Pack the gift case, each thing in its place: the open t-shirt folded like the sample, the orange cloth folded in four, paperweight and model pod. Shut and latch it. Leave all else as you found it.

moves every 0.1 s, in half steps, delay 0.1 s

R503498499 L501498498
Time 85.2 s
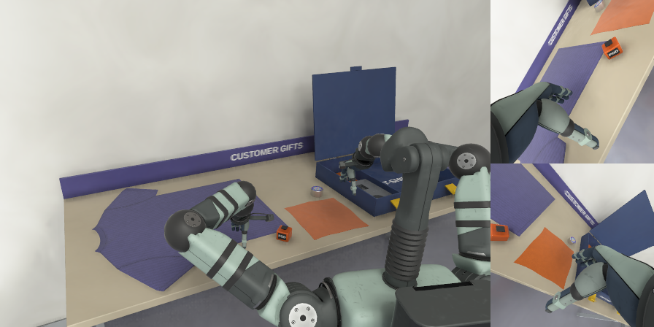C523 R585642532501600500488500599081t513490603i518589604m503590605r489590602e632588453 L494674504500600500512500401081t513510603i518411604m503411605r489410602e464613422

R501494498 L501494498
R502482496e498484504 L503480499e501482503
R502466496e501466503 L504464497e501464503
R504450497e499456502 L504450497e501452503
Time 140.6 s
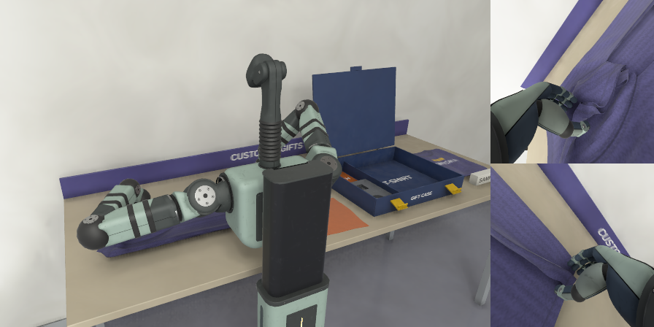C523 R502695628497600508459491591041t513513604i518566605m504566605r490566602e558595597 L401691551497600509541509409040t513487604i518434605m503434605r490434602e398638458

R516500470496500498500 L513502475494500499500
R517502464495500497500 L516502470494500499500
R518502462493498496500 L514502469493502496500
R517500464492498498500 L511500474493500496500
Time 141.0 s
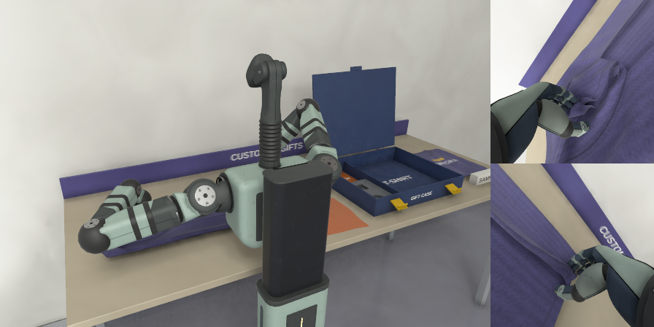C523 R504695623498600505459494591041t513513604i518566605m504566605r490566602e558594596 L403692546498600505541505409040t513487604i518434605m503434605r490434602e399641456

R517498468492498498500 L509498482492500498500
R515496472495498497500 L508496489494500499500
R513484475496494498500e519490494 L506482492
R510470476500488500500 L505468494
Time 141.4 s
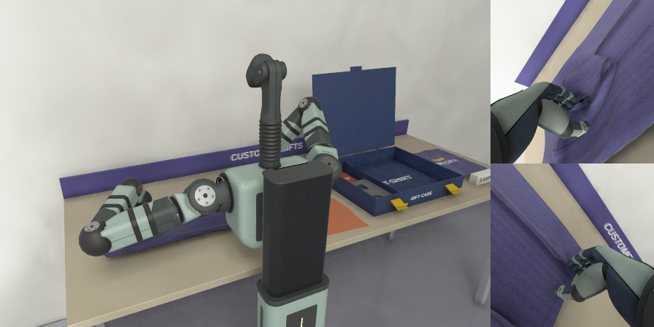C523 R507695616499600500458499591041t513513604i518566605m504566605r490566602e560592595 L404692542500600500541500409040t513487604i518434605m503434605r490434602e400641456

R511464479500486500500 L506460497500502500500
R510466481500486500500 L507460499
R509468482500486500500 L506464505500506500500
R508470484500484500500 L504468509500508500500
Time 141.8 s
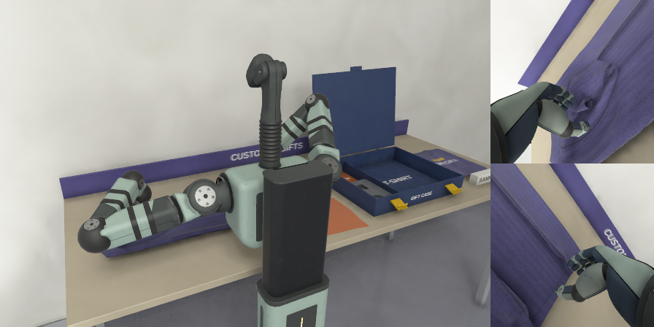C523 R509689611500600500450500587041t513513604i518566605m504566605r490566602e567588593 L405685542500600500540500408040t513487604i518434605m503434605r490434602e399639457

R510472485500484500500 L504468513500508500500
R511474483499484502500 L504468518499508502500
R513474484499484502500 L503470524499508502500
R512474486500484500500 L503472529500508500500
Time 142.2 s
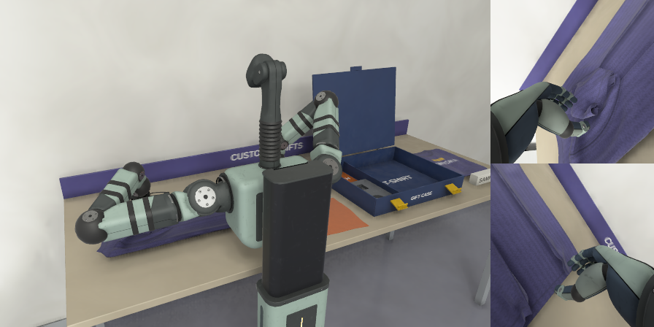C523 R511683608500600500440500580041t513513604i518566605m504566605r490566602e575585590 L406679545500600500534500406040t513487604i518434605m503434605r490434602e397633460

R511476488500484500500 L501472532500508500500
R511478488500484500500 L501472537500508500500
R510478489500484500500 L501476541500508500500
R510480489500484500500 L500478543500508500500
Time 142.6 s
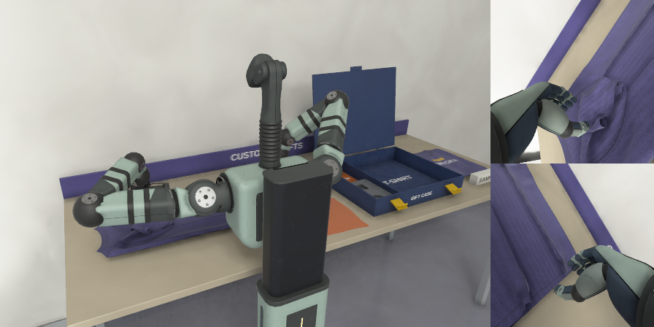C523 R513678606500600500431500573041t513513604i518566605m504566605r490566602e584584586 L406673552500600499529499404040t513487604i518434605m503434605r490434602e395624466

R509484491500486500500 L501482537500506500500e495470531
R505488494500490500500 L501486528503504499500
L502492514
hold
